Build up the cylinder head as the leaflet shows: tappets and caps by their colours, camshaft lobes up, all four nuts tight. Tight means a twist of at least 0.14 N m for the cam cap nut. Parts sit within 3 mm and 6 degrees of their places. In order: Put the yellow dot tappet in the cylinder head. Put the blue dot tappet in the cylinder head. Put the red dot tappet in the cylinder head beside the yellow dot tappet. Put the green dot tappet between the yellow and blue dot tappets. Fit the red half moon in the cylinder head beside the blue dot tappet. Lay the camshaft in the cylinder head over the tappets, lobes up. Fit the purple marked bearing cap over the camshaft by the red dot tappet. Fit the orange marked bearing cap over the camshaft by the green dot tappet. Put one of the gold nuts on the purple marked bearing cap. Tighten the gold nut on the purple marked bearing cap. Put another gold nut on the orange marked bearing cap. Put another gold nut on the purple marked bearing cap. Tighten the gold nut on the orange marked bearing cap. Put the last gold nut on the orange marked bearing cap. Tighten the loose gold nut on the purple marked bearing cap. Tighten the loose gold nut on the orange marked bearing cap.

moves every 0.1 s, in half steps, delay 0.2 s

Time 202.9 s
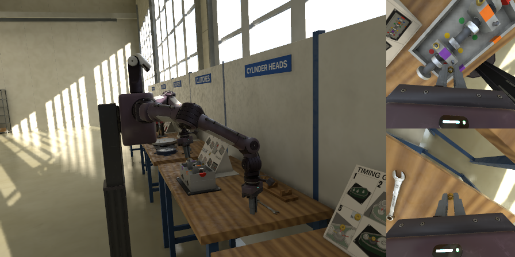C508 R558642534500600500440500420012e495531527 L486610679510599494446500416012e455516748

hold
hold
L497500500
L502502497
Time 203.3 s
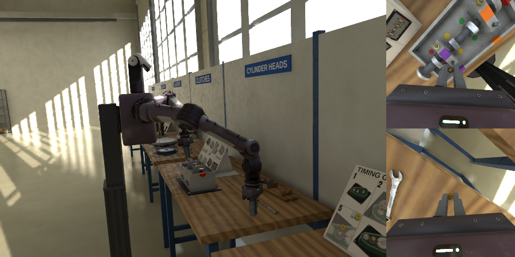C508 R558643533500600500441500420012e495531527 L486610679510599494446500416012e455516748

L504502495
L502502494
L500502493
L500502493
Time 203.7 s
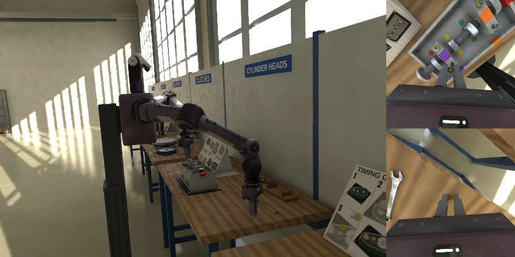C508 R558643533500600500441500420012e495531527 L487611678510599494446500416012e456516747

L501504496
L500506500
L499508502
L497508500
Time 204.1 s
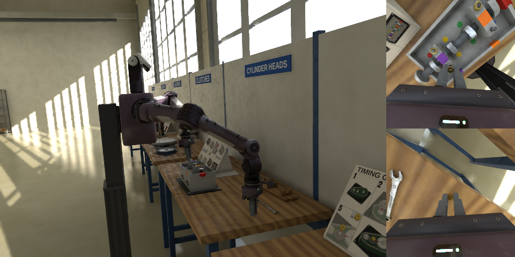C508 R558643533500600500441500420012e495531527 L488612676510599494446500416012e458516746

L497508500
L496506502
L496504502
hold
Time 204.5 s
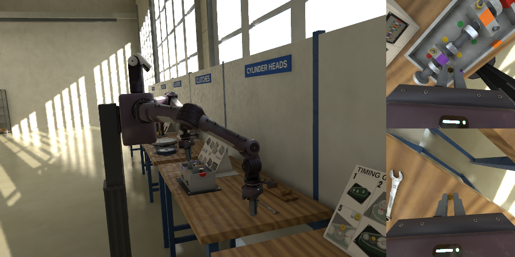C508 R558643533500600500441500420012e495531527 L488614676510599494446500416012e458517745

hold
L497500500500500500510
hold
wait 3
L499500502
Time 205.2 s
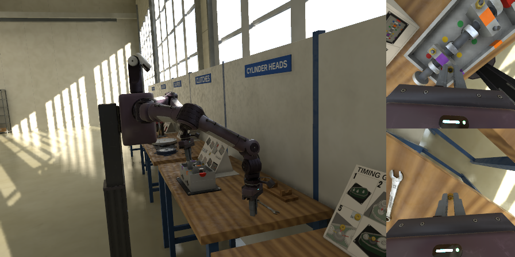C508 R558643534500600500441500420012e495531527 L488614676510599493446500416019e458518745

L498500503502500501500
L495498504505498506500
L496498502507498510500
L496498502508498513500
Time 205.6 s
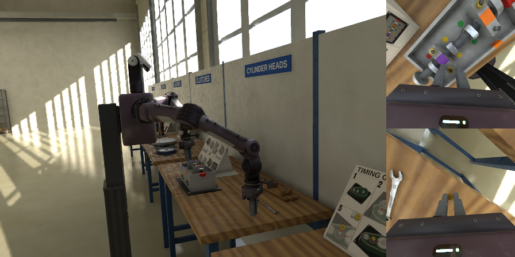C508 R558643533500600500441500420012e495531527 L488614676509599494446500416022e459518745

L496496502507498510500
hold
hold
hold
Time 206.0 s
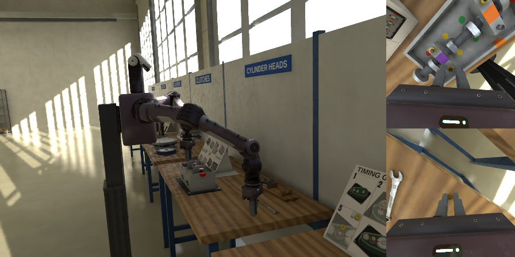C508 R558643533500600500441500420012e495531527 L487614676500600500448500415022e463517741

L499500502500500500478
hold
hold
L497500500
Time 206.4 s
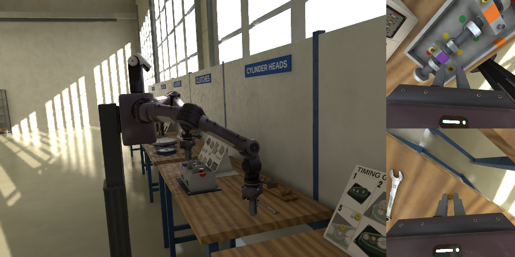C508 R558642534501600500441500420012e495531527 L487614677500600500448500415022e463517740

L496500502
hold
hold
hold
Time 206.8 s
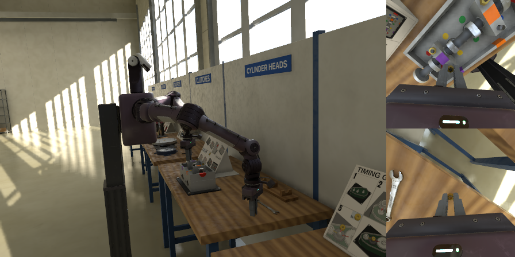C508 R558643533500600500441500420012e495531527 L487614677500600500448500415012e464517740

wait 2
L496500502500544500500e504488495
L496500502500586500500
L496500502500600500500
L496500502500600500500e503484492
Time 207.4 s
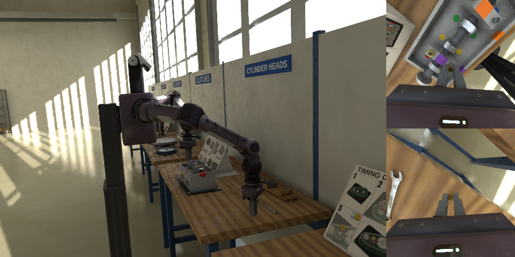C508 R558643533501600500441500420012e495531527 L487614676500600500430500429012e464516740

L496500502500600500500
L498500503500600500500e505480486
L498500503500600500500
L498500503500602500500
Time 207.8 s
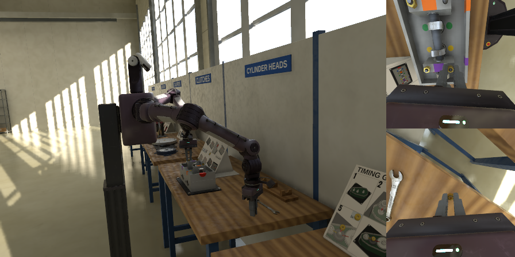C508 R558643533500600500441500420012e495531527 L487614676500600499400500498012e464512739

L498500503500602500500e505480486
L498500503500600500500
L498500503500600500500
L498500503500600500500e505480486
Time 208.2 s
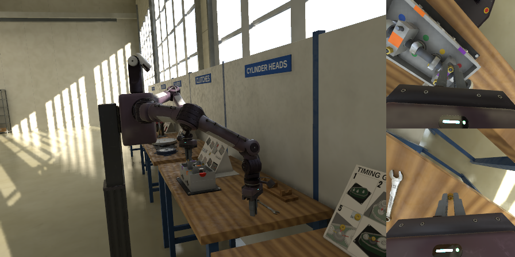C508 R558643533500600500441500420012e495531527 L487614676499600499434500575012e465507736

L499500502500600500500
L499500502500600500500
L499500502500600500500e505478484
L499500502500602500500
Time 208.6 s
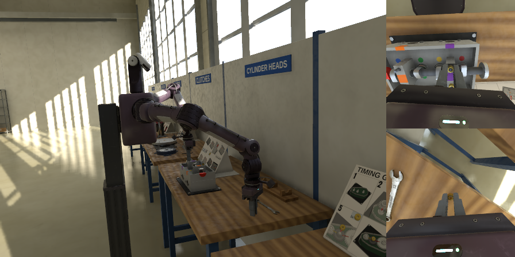C508 R558643533501600500441500420012e495531527 L487614677499600500505500600012e465503734

L499500502500602500500
L499500502498600499500e503478480
L499500502498600499500e502494494
L499500502500600500500
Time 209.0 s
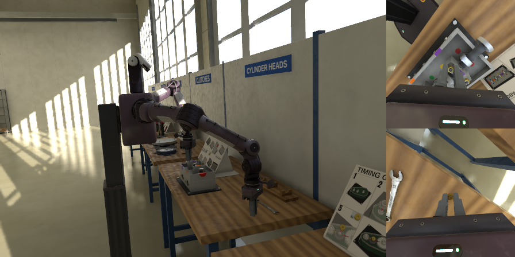C508 R558643534500600500441500420012e496531527 L487614677499600500573500568012e466497730

L497500500500600500500e502500497
L497500500500600500500e502506501
L497500500499602502500
L497500500499602502500e502504501
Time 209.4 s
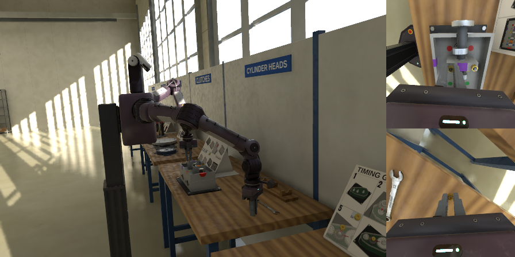C508 R558643533500600500441500420012e495531527 L487614677500600501600500498012e466497730

L497500500500600500500e502508504
L497500500500592500510
L497500500500558500508
hold
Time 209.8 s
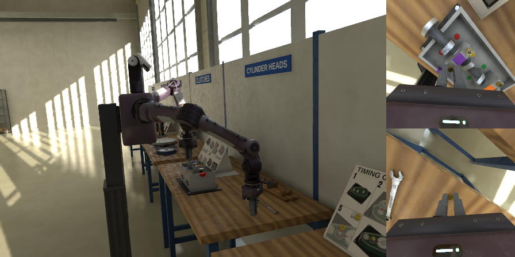C508 R558643534500600500441500420012e495531527 L487614677501600500577500436012e466498730

hold
L496500502500500500500
hold
L497498500500492500500
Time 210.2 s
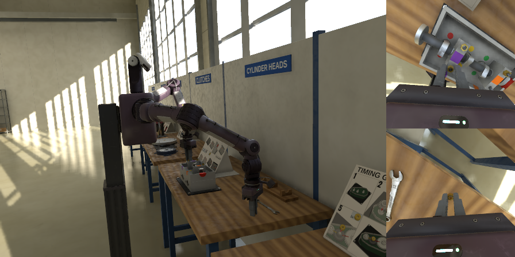C508 R558643533500600500441500420012e495531527 L487614677501600500565500424020e466497730

L497498500500456500500
L498500503500416500500
L498500503500398500500
L499500502500396500500
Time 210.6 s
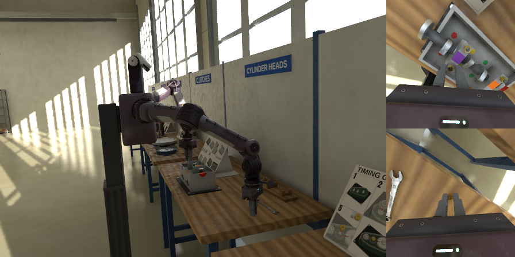C508 R558643533500600500441500420012e495531527 L487614677500600501581500441020e466498730

L499498502501396498500e502518507
L497498500501396498500
L496500499500396500500
L497500500498396499500
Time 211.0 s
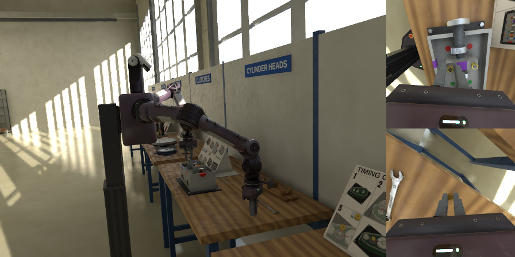C508 R558643534500600500441500420012e495531527 L487614677500600501596500527020e466504734

L498500503500396497500e498518509
L496498502501396498500
L497498500500396500500
L497500500500396500500
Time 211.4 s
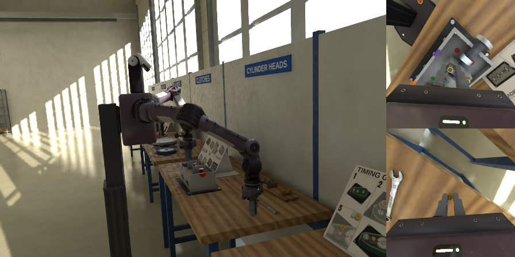C508 R558643534500600500441500420012e495531527 L487614677500600500556500583020e465507736

L497500500500394500500e500518507
L499500502500394500500
L497498500501396498500
L496498502501396498500
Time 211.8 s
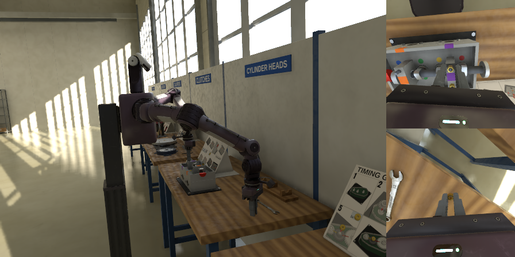C508 R558643533500600500441500420012e495531527 L487614677499600500470500595020e464513739

L497500500500396500500e499514504
L499500502500396500500
L499500502500396500500
L497498500500396500500e499510504
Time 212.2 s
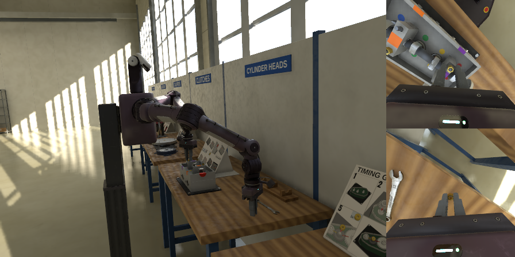C508 R558643533500600500441500420012e495531527 L487614677500600500411500545020e464517740

L497500500501396498500e505490494
L497500500501396498500
L497498500500396500500e500508503
L498498503500396500500e502496497
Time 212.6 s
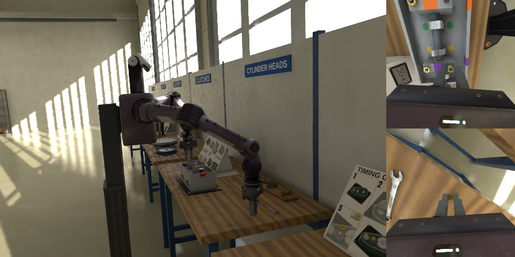C508 R558643533500600500441500420012e495531526 L487615676500600500405500467020e464518740

L498500503500394500500e502490497
L497500500500402500480
L497498500500438500500
L497500500500474500500
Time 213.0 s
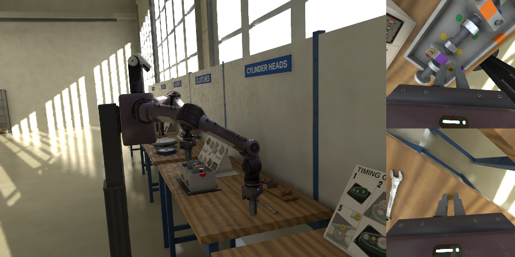C508 R558643534500600500441500420012e495531527 L487614677500600500449500414020e464517740

hold
L498498503
hold
hold
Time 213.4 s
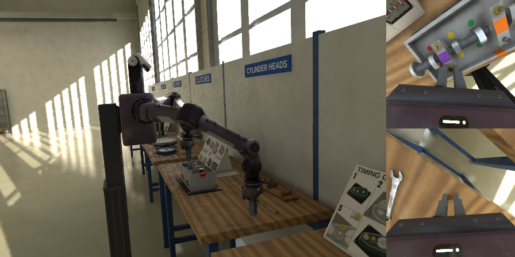C508 R558643533500600500441500420012e495531527 L487614677500600500467500406012e464518741

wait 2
L497498500498544499500e503488492
L497498500498588499500
L497498500500604500500
L497498500500604500500e506482489
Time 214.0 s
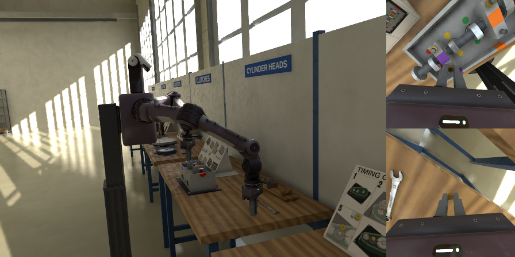C508 R558643533501600500441500420012e495531527 L487614677500600500446500416012e464517741

L497498500500604500500
L496498502500604500500
L496498502500606500500e503480492
L496498502500606500500
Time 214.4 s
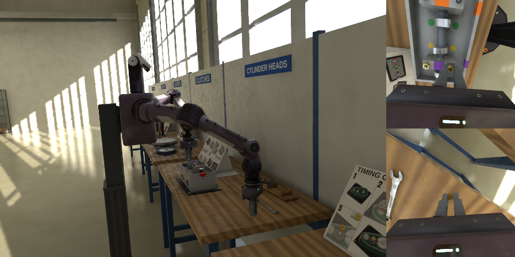C508 R558643533500600500441500420012e495531527 L487615677500600500401500490012e464513739

L496498502500604500500
L496498502500604500500e504478488
L496498502500604500500
L497498500500604500500
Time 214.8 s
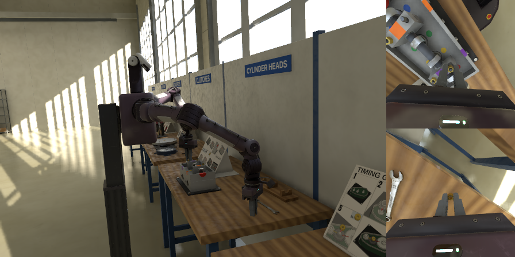C508 R558643533500600500441500420012e495531527 L487615677500600500418500557012e465510738

L497498500500606500500e505476484
L496498502499606502500
L496498502500604500500
L496498502500604500500
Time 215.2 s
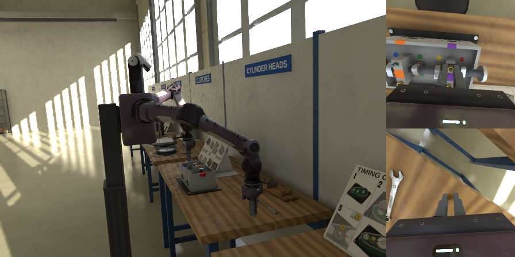C508 R558643534500600500441500420012e495531527 L487615677500600500484500599012e465505735

L498498503500606500500e504476481
L496498502500604500500
L497498500500604500500
L497498500500604503500e504500495
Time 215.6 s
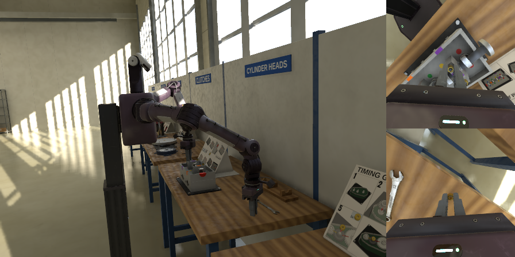C508 R558643533501600500441500420012e495531527 L487615677500600500560500580012e466500732

L497498500502606501500
L497498500500606500500e501500498
L497498500499604502500e500504503
L496498502499604502500
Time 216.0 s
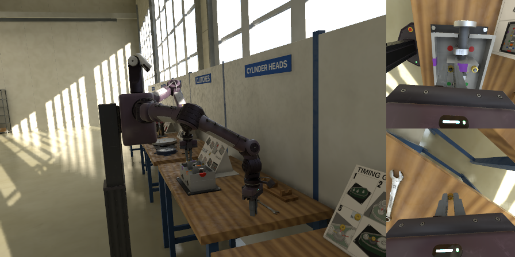C508 R558643534500600500441500420012e495531527 L487615677500600501600500502012e466498730

L496498502500604500500e500504503
L496498502500598500510
L496498502499560502508
L496498502500520500500
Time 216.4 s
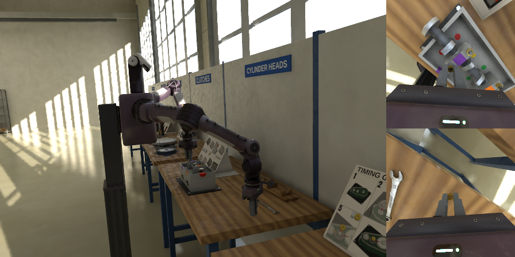C508 R558643533500600500441500420012e495531527 L487615677501600501578500438012e466498730

hold
hold
hold
L499500502500492500500
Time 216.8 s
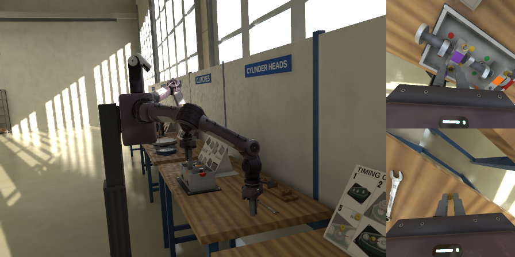C508 R558643533500600500441500420012e495531527 L487615677501600500566500425020e466497730

L499500502500456500500
L499500502500416500500
L499498502500398500500
L497498500500396500500
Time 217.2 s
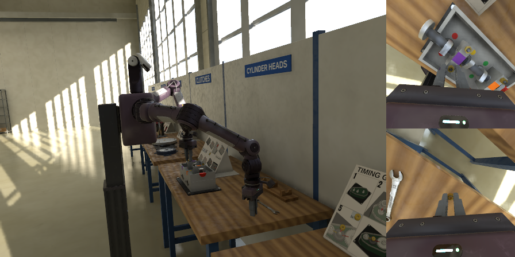C508 R558643533500600500441500420012e495531527 L487615677500600501582500443020e466498731

L497500500500396500500
L497500500501396498500e502516507
L497500500501396498500
L496500502501396498500
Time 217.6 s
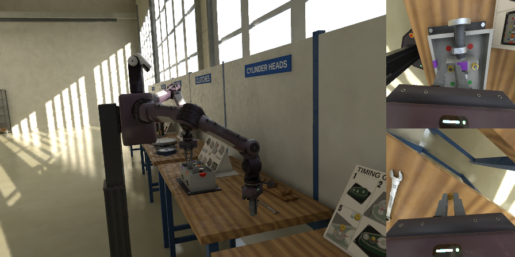C508 R558643534500600500441500420012e495531527 L487615677499600501596500528020e466505734

L496500502498396499500
L498498503498396499500
L499498502500396500500e500518507
L497500500500396500500
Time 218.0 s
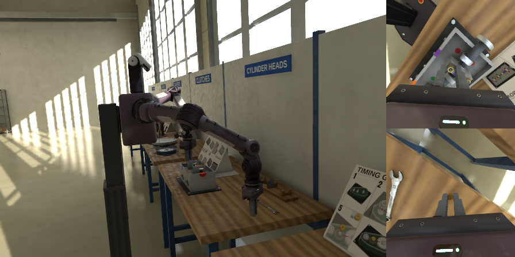C508 R558643533500600500441500420012e495531527 L487615677499600500547500588020e464510738

L497500500501394498500
L497498500501394498500e500516503
L497498500500396500500
L497498500500396500500
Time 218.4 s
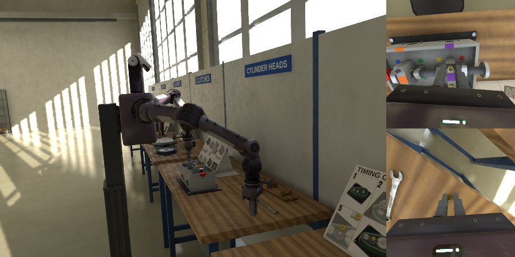C508 R558643533500600500441500420012e495531527 L487615677500600500469500595020e464514739

L498500503500396500500e499516504
L499500502500396500500
L497500500500396500500
L497500500501396498500e505496494
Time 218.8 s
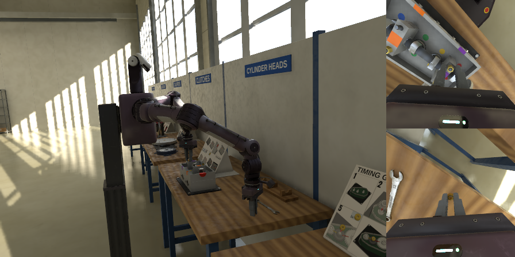C508 R558643534501600500441500420012e495531527 L487615677500600499410500544020e463517741

L497498500501396498500e505486494
L497498500500396500500
L496500502500396500500e499508504
L498500503500394500500e504494495
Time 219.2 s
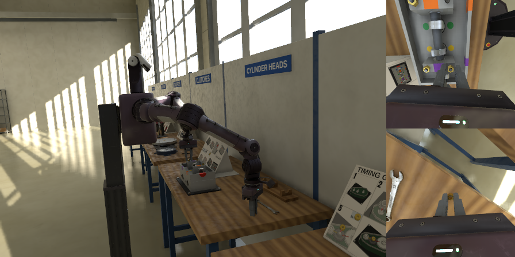C508 R558643533500600500441500420012e495531527 L487614676500600500403500476020e464517740

L499498502500394500500e504494495
L497498500500402500480
L497500500500438500500
L497500500498474499500
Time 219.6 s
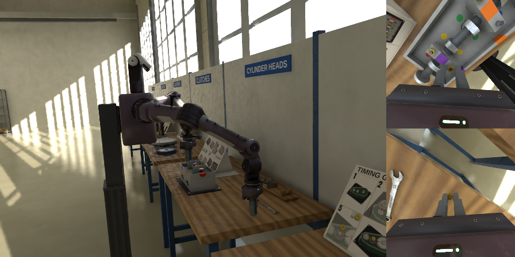C508 R558643533500600500441500420012e495531527 L487615677500600500457500410020e464518741

hold
hold
hold
hold
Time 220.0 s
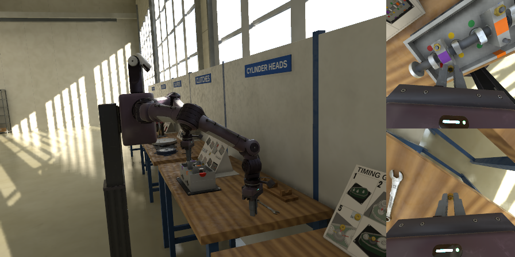C508 R558643534500600500441500420012e495531527 L487615677500600499468500405012e463519741

hold
L496498502500544500500
L496498502500590500500e504482491
L496498502500604500500
L496498502500604500500
L496498502500604500500e506480489
